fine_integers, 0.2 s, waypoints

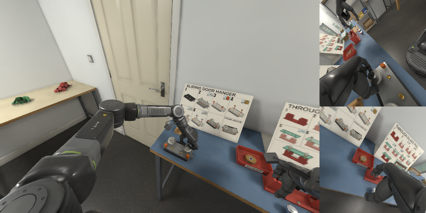R 437 -209 136, 0 0 -100, 98 -19 0, 56, tips 15 11 124, 24 82 125, 6 82 125, -10 40 66, -21 39 59. L 498 126 42, 0 1 -100, 9 100 1, 11, tips 18 -29 106, 17 -65 108, 7 -45 63, -10 -43 56, -22 -42 51. Base. Camera 79 46 576, 71 44 -54, 52 -85 -1
43731,-20915,13599,-24240,-19895,7,5577,1494,1138,12447,2352,8214,12537,629,8214,12535,-984,3988,6597,-2123,3903,5918,49828,12610,4229,-1408,-31348,-173,1098,1770,-2893,10609,1748,-6489,10770,663,-4492,6279,-1020,-4268,5578,-2186,-4166,5112,0,0,0

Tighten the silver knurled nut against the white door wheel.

43743,-20887,13581,-24284,-19891,54,5612,1499,1134,12447,2350,8232,12538,623,8213,12532,-994,4011,6551,-2098,3959,5846,49785,12523,4116,-14306,-27894,-143,0,1778,-3591,10400,1852,-5784,10472,665,-4495,6270,-1056,-4214,5604,-2121,-4083,5146,-16,34,1
